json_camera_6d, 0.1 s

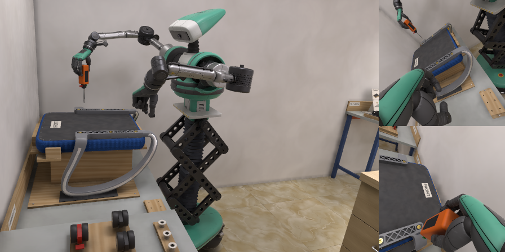R -598 -298 1632, -8 95 30, -41 24 -88, 36, tips 15 17 124, 22 68 126, 5 69 125, -13 63 121, -27 63 110. L -157 -36 1083, -11 95 30, 50 31 -81, 13, tips 17 -27 106, 17 -66 107, 6 -43 74, -10 -41 65, -21 -39 59. Base. Camera 739, 10 -95 -30
{"right": {"position": [-0.598, -0.298, 1.632], "rotation": [0.906, 0.198, -0.374, -0.414, 0.241, -0.878], "gripper": 0.036, "thumb": [0.015, 0.017, 0.124], "index": [0.022, 0.068, 0.126], "middle": [0.005, 0.069, 0.125], "ring": [-0.013, 0.063, 0.121], "little": [-0.027, 0.063, 0.110]}, "left": {"position": [-0.157, -0.036, 1.083], "rotation": [0.860, -0.061, 0.507, 0.499, 0.310, -0.809], "gripper": 0.013, "thumb": [0.017, -0.027, 0.106], "index": [0.017, -0.066, 0.107], "middle": [0.006, -0.043, 0.074], "ring": [-0.010, -0.041, 0.065], "little": [-0.021, -0.039, 0.059]}, "base": [0.000, 0.000, 0.000]}

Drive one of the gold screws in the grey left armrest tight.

{"right": {"position": [-0.614, -0.286, 1.615], "rotation": [0.908, 0.206, -0.365, -0.408, 0.237, -0.882], "gripper": 0.021, "thumb": [0.017, 0.051, 0.114], "index": [0.021, 0.048, 0.119], "middle": [0.004, 0.057, 0.121], "ring": [-0.012, 0.061, 0.120], "little": [-0.027, 0.064, 0.110]}, "left": {"position": [-0.156, -0.036, 1.083], "rotation": [0.860, -0.061, 0.507, 0.499, 0.312, -0.809], "gripper": 0.013, "thumb": [0.017, -0.027, 0.106], "index": [0.017, -0.066, 0.107], "middle": [0.006, -0.043, 0.074], "ring": [-0.010, -0.041, 0.065], "little": [-0.021, -0.039, 0.059]}, "base": [0.000, 0.000, 0.000]}
